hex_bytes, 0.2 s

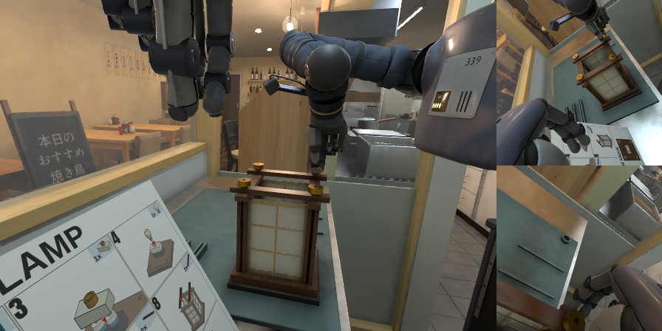R 154 141 557, 1 100 0, 36 0 93, 20, tips 15 29 125, 24 64 125, 6 64 126, -10 40 66, -21 39 59. L -32 -4 152, 0 100 0, -5 0 -100, 20, tips 15 -29 124, 24 -65 125, 6 -64 125, -10 -40 66, -21 -39 60. Base. Camera 380, 1 24 97, 100 -2 0

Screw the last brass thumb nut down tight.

800800800800800800F1D8018467E880080080080680C801800800800800800800800800800800800800C97800800800800800800800800800800800800800800800800800800
